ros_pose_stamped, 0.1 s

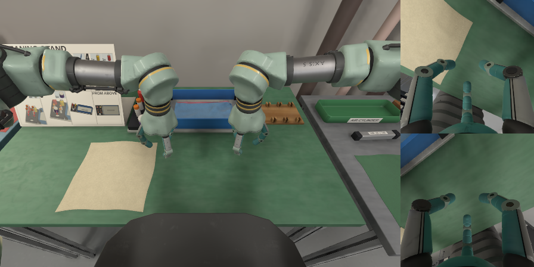R 459 -134 102, 5 -11 -99, -87 -49 2, 52, tips 0 -34 146, 29 17 146, -29 17 146. L 451 118 100, 4 11 -99, 86 -50 -3, 52, tips 0 34 147, 29 -17 146, -30 -17 147. Base. Head 0 48. Camera 105 0 537, 67 0 -75, 0 -100 0
right_pose: {position: {x: 0.4587, y: -0.1340, z: 0.1018}, orientation: {x: 0.863, y: -0.502, z: 0.048, w: 0.037}}
right_gripper: {position: 0.0517}
right_thumb: {thumb_x: 0.0000, thumb_y: -0.0342, thumb_z: 0.1464}
right_index: {index_x: 0.0293, index_y: 0.0168, index_z: 0.1464}
right_middle: {middle_x: -0.0292, middle_y: 0.0166, middle_z: 0.1464}
left_pose: {position: {x: 0.4506, y: 0.1179, z: 0.0995}, orientation: {x: -0.866, y: -0.497, z: -0.044, w: 0.040}}
left_gripper: {position: 0.0519}
left_thumb: {thumb_x: 0.0000, thumb_y: 0.0339, thumb_z: 0.1466}
left_index: {index_x: 0.0291, index_y: -0.0171, index_z: 0.1464}
left_middle: {middle_x: -0.0296, middle_y: -0.0172, middle_z: 0.1470}
base: {forward: 0.0000, left: 0.0000, turn_left: 0.000}
head: {pan: -0.001, tilt: 0.838}

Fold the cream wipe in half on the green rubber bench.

right_pose: {position: {x: 0.4153, y: -0.1341, z: 0.0966}, orientation: {x: 0.863, y: -0.501, z: 0.035, w: 0.050}}
right_gripper: {position: 0.0515}
right_index: {index_x: 0.0294, index_y: 0.0168, index_z: 0.1463}
right_middle: {middle_x: -0.0294, middle_y: 0.0166, middle_z: 0.1464}
left_pose: {position: {x: 0.4163, y: 0.1181, z: 0.0963}, orientation: {x: -0.866, y: -0.496, z: -0.034, w: 0.051}}
left_thumb: {thumb_x: 0.0000, thumb_y: 0.0340, thumb_z: 0.1466}
left_index: {index_x: 0.0297, index_y: -0.0170, index_z: 0.1472}
left_middle: {middle_x: -0.0293, middle_y: -0.0165, middle_z: 0.1469}
base: {forward: -0.0001, left: -0.0001, turn_left: 0.000}
head: {pan: 0.000, tilt: 0.838}
